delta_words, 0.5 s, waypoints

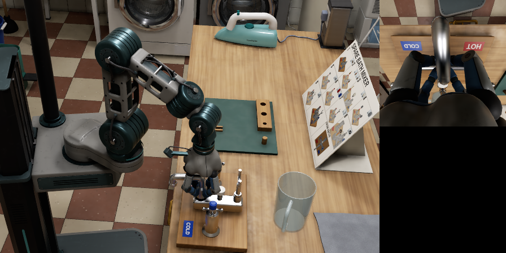R 68 1128 1094, 0 100 1, 75 0 66, 24, tips 0 -19 154, 21 0 154, 0 24 155, -22 0 154. Base. Camera 1221, 2 63 77, 100 -3 0

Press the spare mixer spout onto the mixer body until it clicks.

R down 14 tipaway 0 close 15t500528481i460500469m500456465r541500469 B500500500
